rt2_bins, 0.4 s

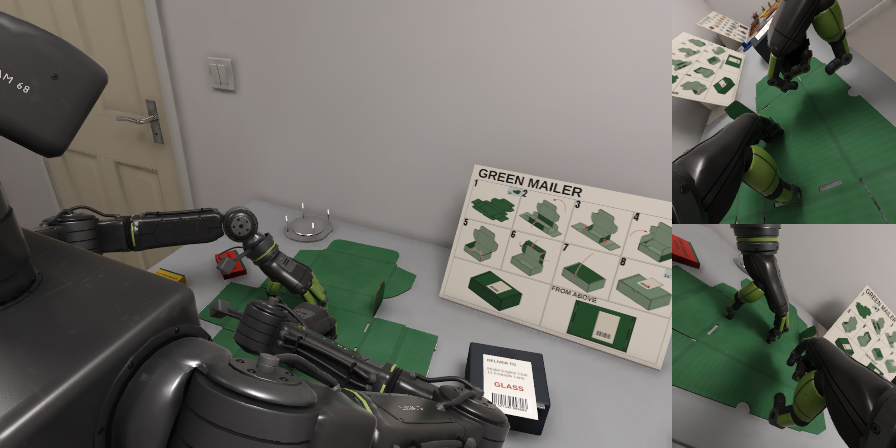R 421 -40 858, 20 0 -98, 98 -2 20, 29, tips 16 17 107, 16 77 108, 6 44 75, -10 40 66, -21 39 60. L 512 49 836, 2 0 -100, -18 98 0, 85, tips 9 1 124, 18 -97 125, 1 -100 124, -13 -98 122, -28 -98 105. Base. Camera -121 -380 1488, 77 40 -50, 45 -89 -1

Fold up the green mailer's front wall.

0 128 128 128 128 128 128 180 128 128 128 128 128 128 128 128 128 128 128 128 128 128 128 123 128 127 128 128 124 31 128 128 128 128 128 128 128 128 128 128 128 128 128 128 128 128 128 128
